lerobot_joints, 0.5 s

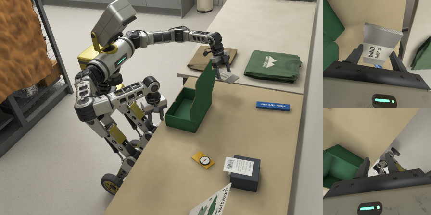R joints 105 52 -97 107 -79 92 -86, 424 -217 940, 0 0 -100, -62 -78 0, 44. L joints 78 46 -65 77 -104 84 6, 591 285 919, 32 -12 -94, 37 93 1, 76. Torso joints 330. Base. Camera 1006 -1095 1889, -40 65 -64, 89 45 -10
{"right_j1.pos": 105.3, "right_j2.pos": 51.6, "right_j3.pos": -96.8, "right_j4.pos": 107.3, "right_j5.pos": -79.4, "right_j6.pos": 92.0, "right_j7.pos": -86.0, "right_grip.pos": 40, "left_j1.pos": 78.5, "left_j2.pos": 45.9, "left_j3.pos": -64.9, "left_j4.pos": 77.0, "left_j5.pos": -104.3, "left_j6.pos": 84.4, "left_j7.pos": 5.9, "left_grip.pos": 69, "t1.pos": 329.8, "forward.pos": 0.0, "left.pos": 0.0, "turn_left.pos": 0.0}

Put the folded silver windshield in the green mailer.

{"right_j1.pos": 105.2, "right_j2.pos": 51.6, "right_j3.pos": -96.9, "right_j4.pos": 107.3, "right_j5.pos": -79.4, "right_j6.pos": 92.0, "right_j7.pos": -86.0, "right_grip.pos": 40, "left_j1.pos": 73.8, "left_j2.pos": 57.3, "left_j3.pos": -62.6, "left_j4.pos": 98.4, "left_j5.pos": -89.5, "left_j6.pos": 86.0, "left_j7.pos": -20.9, "left_grip.pos": 65, "t1.pos": 330.1, "forward.pos": 0.1, "left.pos": 0.1, "turn_left.pos": 0.0}
